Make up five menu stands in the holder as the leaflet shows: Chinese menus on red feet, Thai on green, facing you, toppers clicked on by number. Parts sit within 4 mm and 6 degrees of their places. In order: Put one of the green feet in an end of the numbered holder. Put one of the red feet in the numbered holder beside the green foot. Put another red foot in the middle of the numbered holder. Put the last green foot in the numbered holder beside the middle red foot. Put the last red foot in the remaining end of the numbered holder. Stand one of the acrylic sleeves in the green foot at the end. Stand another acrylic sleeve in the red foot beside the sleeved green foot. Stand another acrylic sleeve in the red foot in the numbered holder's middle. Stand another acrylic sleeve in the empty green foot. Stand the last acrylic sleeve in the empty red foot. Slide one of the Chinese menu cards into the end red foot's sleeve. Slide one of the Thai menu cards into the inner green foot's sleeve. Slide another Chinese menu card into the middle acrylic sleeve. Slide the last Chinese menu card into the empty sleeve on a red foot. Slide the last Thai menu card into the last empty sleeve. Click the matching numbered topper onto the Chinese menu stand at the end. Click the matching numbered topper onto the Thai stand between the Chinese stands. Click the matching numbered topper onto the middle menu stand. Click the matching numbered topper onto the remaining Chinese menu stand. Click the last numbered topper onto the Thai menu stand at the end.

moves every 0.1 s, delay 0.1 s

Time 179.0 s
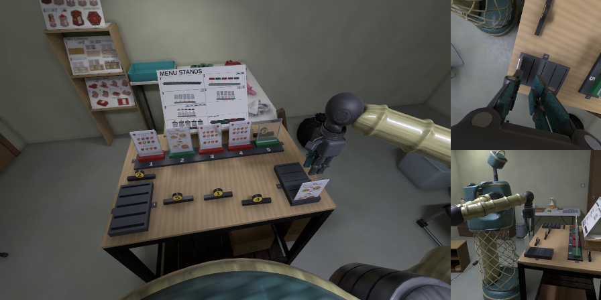C544 R579625359499600501483499599023e677583288 E481544

R503521496e502500492
R500517499e501499498
R499510500e500498500
R500506499e500501499
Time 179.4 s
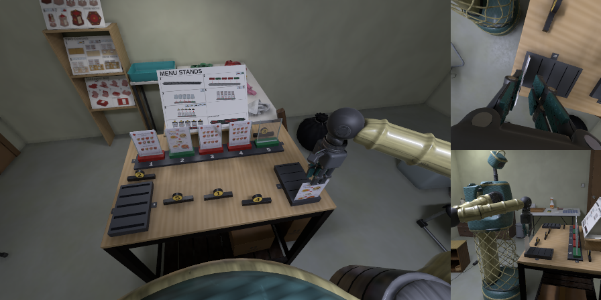C544 R582634355500600500483500599023e678584283 E481544

hold
hold
hold
hold
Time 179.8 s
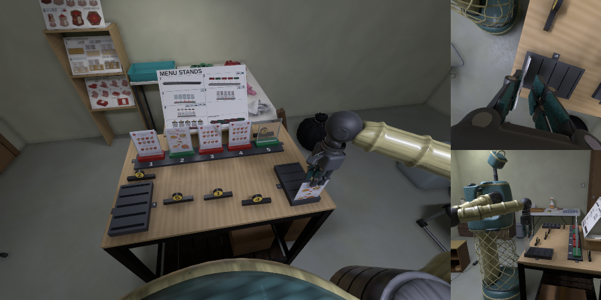C544 R582637355500600500483500599023e678584283 E481544

R499500500500500500477
hold
hold
hold
hold
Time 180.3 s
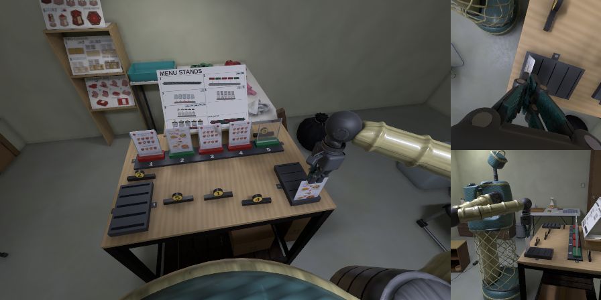C544 R582637355500600500483500599001e678584283 E481544

hold
R500495499
R500489499
R499478501
R498466504
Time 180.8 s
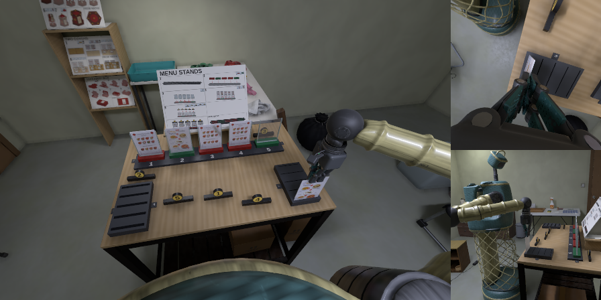C544 R582635355500600500483500599001e678584283 E481544

R495461513
R492464526
R488470539
R485474550
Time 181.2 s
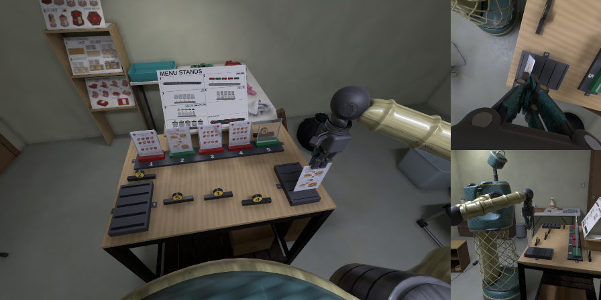C544 R581619361500600500483500599001e676581291 E481544

R483476556
R483476557
R483476557
R483476557e474481543
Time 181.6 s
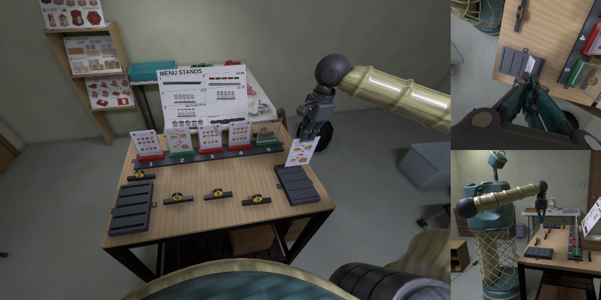C544 R575609381500600499483501599001e667571312 E481544

R483477557
R483478557
R484477555502501499500
R484478551
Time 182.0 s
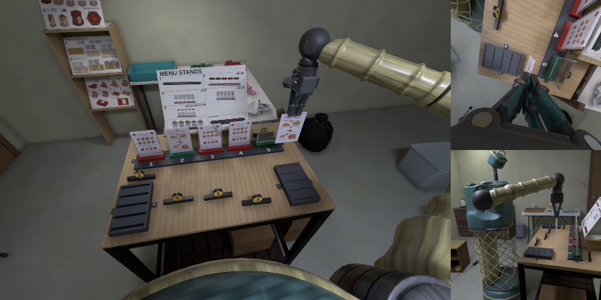C544 R567598410499600498483501599001e654562331 E481544

R486480546
R488482540
R490487534
R492492530
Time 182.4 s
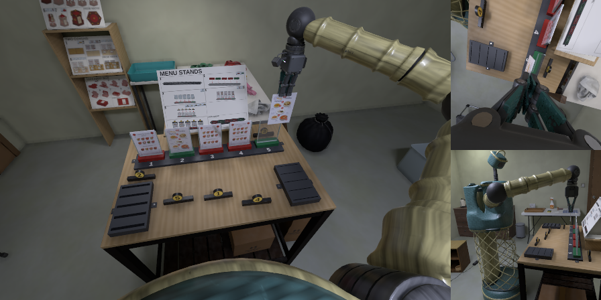C544 R562590428500600499484501599001e641554344 E481544

R493498522
R496506513
R499509506
R500507502
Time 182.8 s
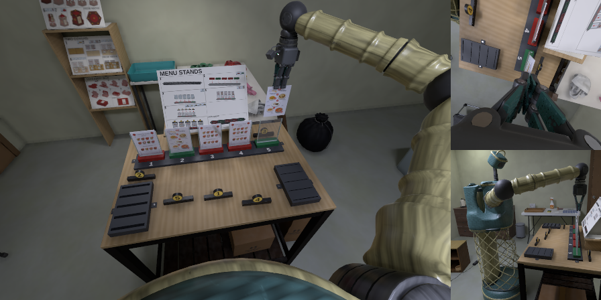C544 R558588440500600500484500599001e634552350 E481544

R499503500
hold
hold
hold
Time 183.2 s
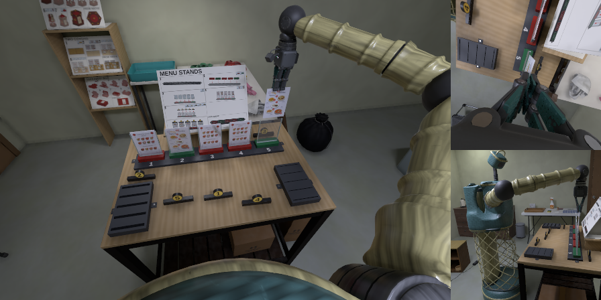C544 R558590441500600500484500599001e634552350 E481544

R495503498
R491506497e498506503
R493506498e499506502
R497505499
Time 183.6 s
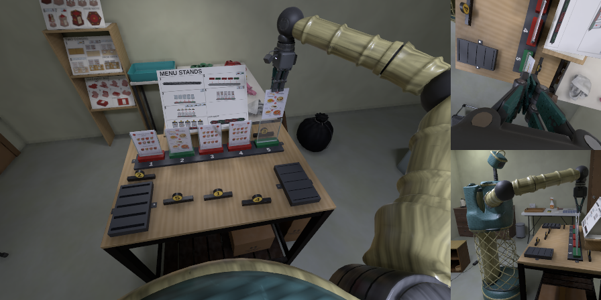C544 R556592441500600500484500599001e633553351 E481544

R499505499
R500507499
hold
R499501500
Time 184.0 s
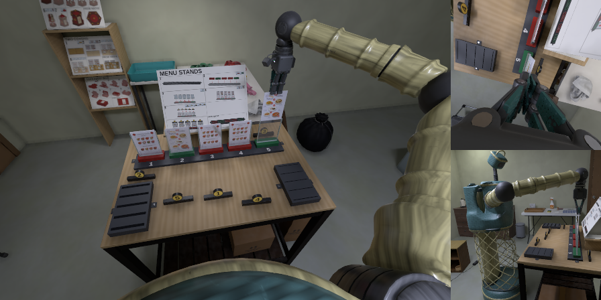C544 R556594441500600500484500599001e633554351 E481544

hold
hold
R499506499
R499515499
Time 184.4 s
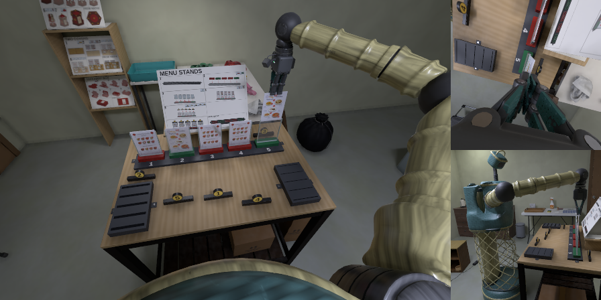C544 R556595441500600500484500599001e634555351 E481544

R500529499
R500540500
R500546500
R500546499
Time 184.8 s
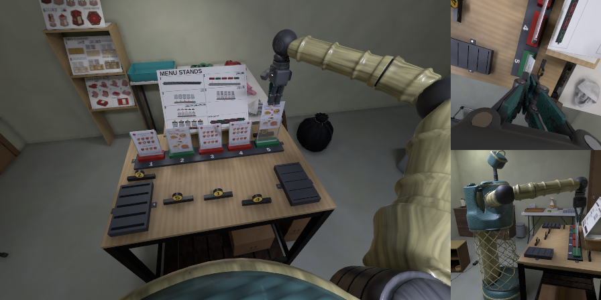C544 R556607441501600500484500599001e635558351 E481544

R499539499
R499530499
R499519499e502511500
R500511499e501507500
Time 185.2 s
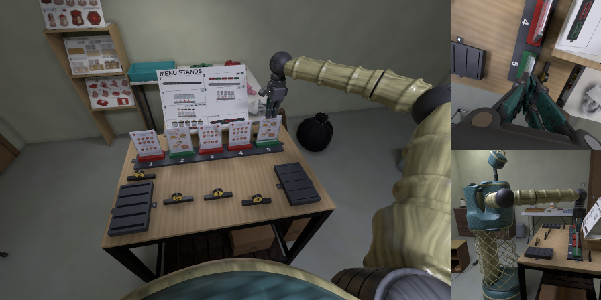C544 R556625441500600500484500599001e635563351 E481544

Re500502500
hold
hold
hold
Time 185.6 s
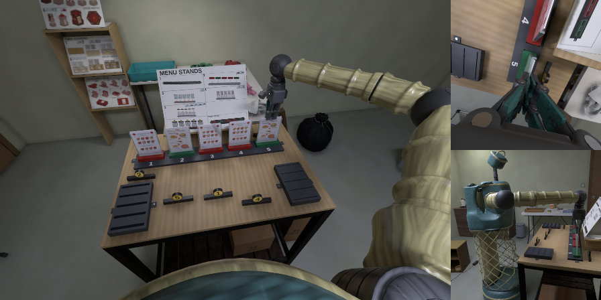C544 R556627441500600500484500599001e636565351 E481544

R499500500500500500510
R499500500500500500508
hold
R499499499
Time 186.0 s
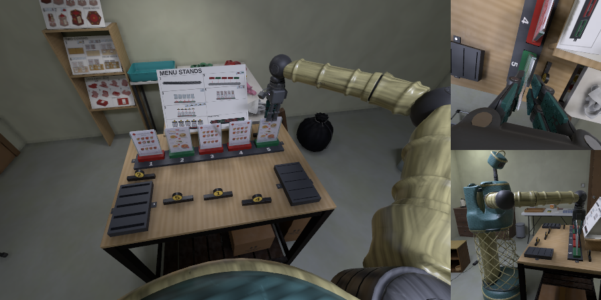C544 R556628441500600500484500599014e635565351 E481544

R499495499
R500489499
R498484498
R496481495
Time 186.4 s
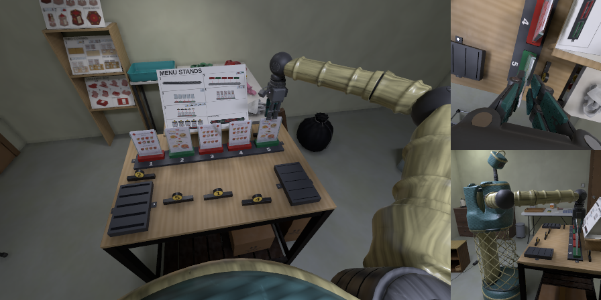C544 R556625440500600500484500599014e636564351 E481544

R491483489500500500503
R484490480
R476500469500500500503
R470508460
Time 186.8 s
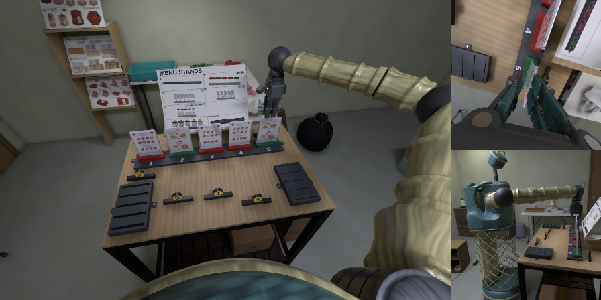C544 R551619434500600500484500599019e636562350 E481544

R466513455500500500507
R464517453e499507502
R464519453499500500506
R464519453
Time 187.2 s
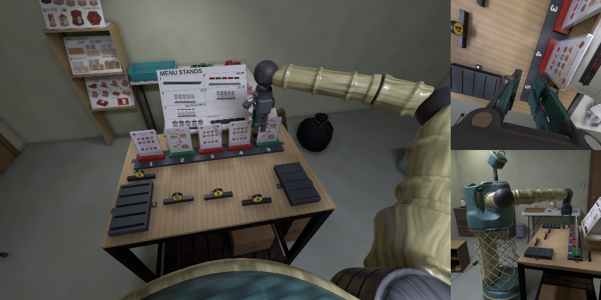C544 R536626414501600501484499599030e637563350 E481544

R464518453499500501507
R463519452
R464519453499500501504
R464519453e483506514
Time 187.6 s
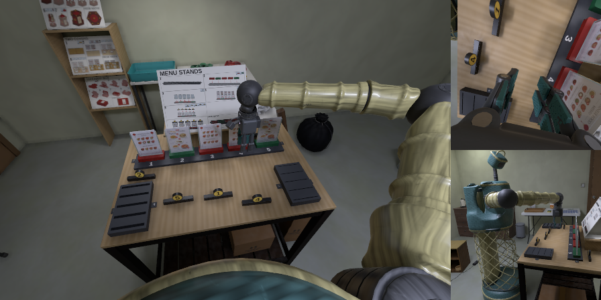C544 R522633396500600501484499599040e633564353 E481544

R464519454e480506516
R466518456e477505517
R469516459e474505517
R473514464
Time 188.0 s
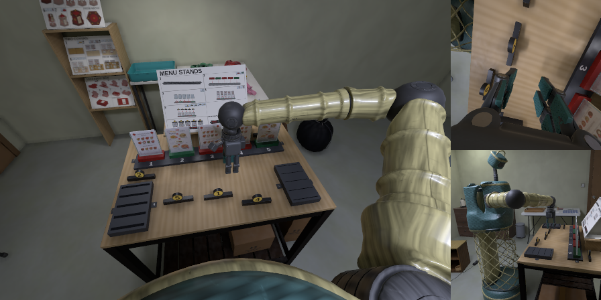C544 R505642374500600501484499599045e624566360 E481544

R477514470
R481514476
R487514483
R493514490
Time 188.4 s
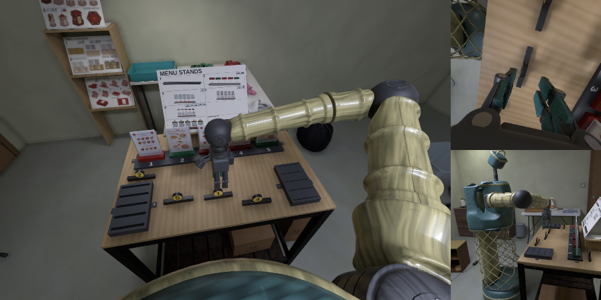C544 R495649362500600500484500599045e614567367 E481544

R497511495
R499507498
hold
hold
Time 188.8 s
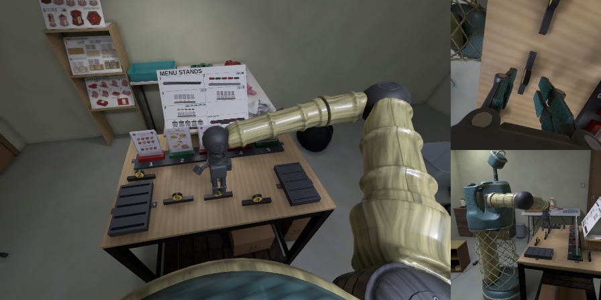C544 R494653360500600500484500599045e611569368 E481544

R500500500
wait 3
R499505500500500500497
R498512500500500500491e496508502
R498522499e494513503
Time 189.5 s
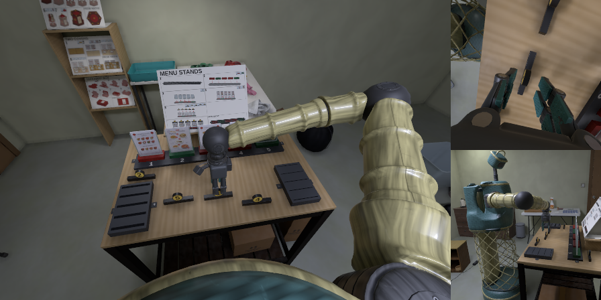C544 R494654360500600500484500599044e611570368 E481544

R498530499e495518503
R499529499
R500524499
R500514500
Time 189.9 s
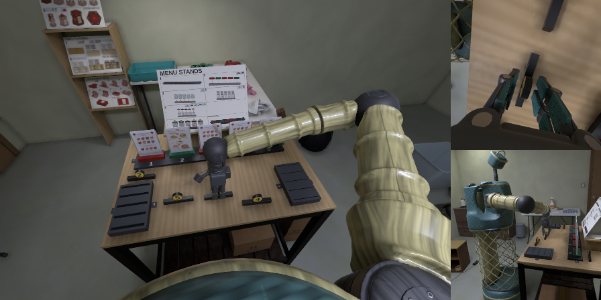C544 R493664360500600500484500599036e609576370 E481544

R499508499
R499503499
hold
hold
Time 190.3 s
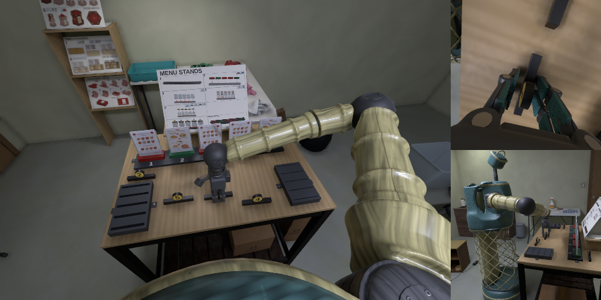C544 R493670360500600500484500599036e608578370 E481544

R500500500500500500464
hold
hold
hold
